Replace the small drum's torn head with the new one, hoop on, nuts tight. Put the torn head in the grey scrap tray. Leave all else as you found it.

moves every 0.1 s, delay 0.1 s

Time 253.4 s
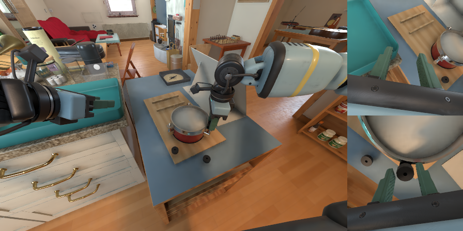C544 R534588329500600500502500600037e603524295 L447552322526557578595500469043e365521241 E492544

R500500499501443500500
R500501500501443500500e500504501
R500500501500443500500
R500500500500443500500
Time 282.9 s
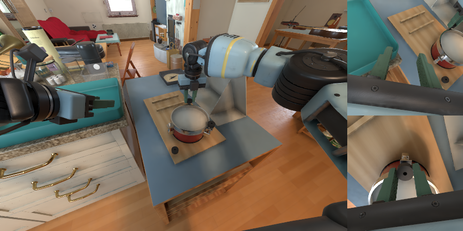C544 R515587366500600501600500509027e566528306 L447552322526557578595500469043e365520241 E492544

R499499499499557501500
R499499499499558501500
R499499499500557501500
R500499499500557501500
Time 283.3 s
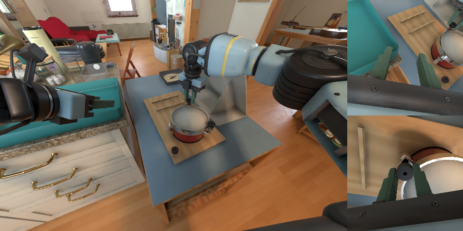C544 R515587366500600500570500429027e565527306 L447552322526557578595500469043e365520241 E492544

R500500499500557501500e498493500
R499500499500557501500
R499499499500557501500
R499499499499553500510
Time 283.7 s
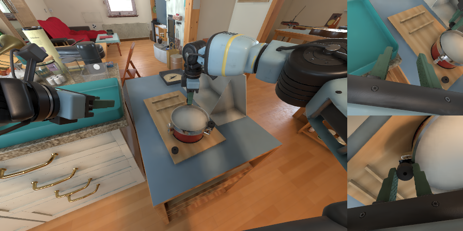C544 R515588366500600501490501400027e565525306 L447552322526557578595500469043e365520241 E492544

R500499499499533500500
R500499499
hold
hold
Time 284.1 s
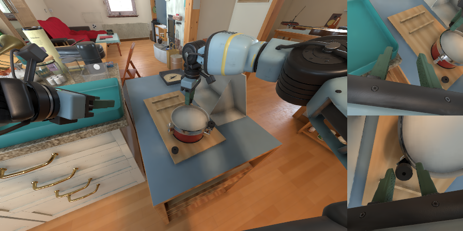C544 R515587365500600500452500412037e564524306 L447552322526557578595500469043e365521241 E492544

hold
R500500500501476500500
R500500500501452500500
R500501500500444500500
R500501500500443500500
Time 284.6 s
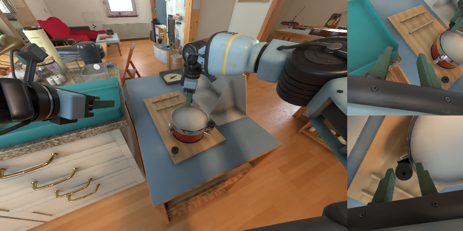C544 R515587366500600501486501401037e565525306 L447552322526557578595500469043e365521241 E492544

R500500501501442500500
R500499500501443500500
R500500500500443500500
R500501500500443500500e499501500
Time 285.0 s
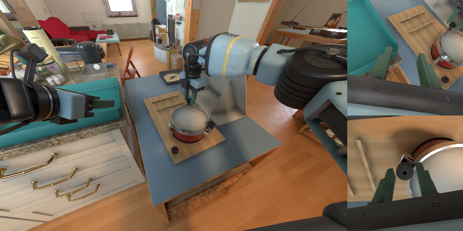C544 R515587366499600500568501426037e566527306 L447552322526557578595500469043e365521241 E492544

R499500500501443500500
R500499500501442500500
R501500500501443500500
R500501501501443500500
